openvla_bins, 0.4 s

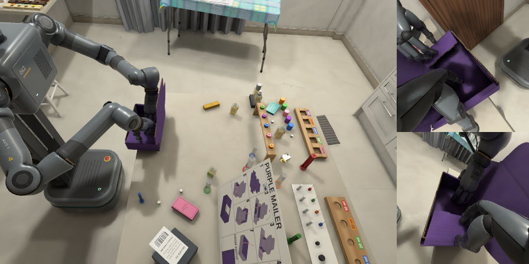R -252 19 1034, -12 70 71, 46 -59 66, 33, tips 18 28 122, 26 75 125, 6 81 124, -16 87 121. L -245 -100 1190, -3 31 95, 3 -95 31, 94, tips 17 9 123, 29 -102 125, 6 -103 124, -18 -102 121. Base. Camera 941, 6 -60 -80

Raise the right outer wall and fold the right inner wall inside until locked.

136 136 127 158 99 66 161 128 129 128 128 127 128 128 128 128 128 127 128 128 128 128 128 128 128 255 128 128 128 128 128 128 128 128 128 128 128 128 128 128 128
